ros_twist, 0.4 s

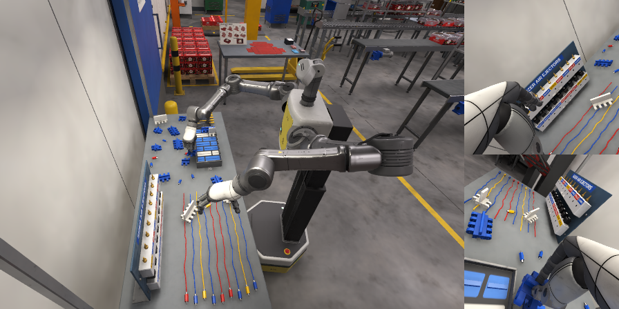R 646 -49 118, 2 2 -100, 17 99 2, 0, tips 17 40 134, 18 58 135, 7 48 68, -12 47 60. L 405 540 403, 0 0 -100, -100 0 0, 104, tips 9 10 133, 25 -112 135, 6 -113 135, -11 -113 131. Base. Camera 364 990 1066, 2 -74 -68, -100 -8 5

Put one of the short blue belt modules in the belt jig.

right_twist: {linear: {x: -0.091, y: 0.004, z: -0.006}, angular: {x: 0.02, y: 0.00, z: 0.68}}
right_gripper: {position: 0.000}
right_thumb: {thumb_x: 0.000, thumb_y: 0.000, thumb_z: 0.000}
right_index: {index_x: 0.000, index_y: 0.000, index_z: 0.000}
right_middle: {middle_x: 0.000, middle_y: 0.000, middle_z: 0.000}
right_ring: {ring_x: 0.000, ring_y: 0.000, ring_z: 0.000}
left_twist: {linear: {x: 0.000, y: 0.000, z: 0.000}, angular: {x: 0.00, y: 0.00, z: 0.00}}
left_gripper: {position: 0.104}
left_thumb: {thumb_x: 0.000, thumb_y: 0.000, thumb_z: 0.000}
left_index: {index_x: 0.000, index_y: 0.000, index_z: 0.000}
left_middle: {middle_x: 0.000, middle_y: 0.000, middle_z: 0.000}
left_ring: {ring_x: 0.000, ring_y: 0.000, ring_z: 0.000}
cmd_vel: {linear: {x: 0.000, y: 0.000}, angular: {z: 0.000}}
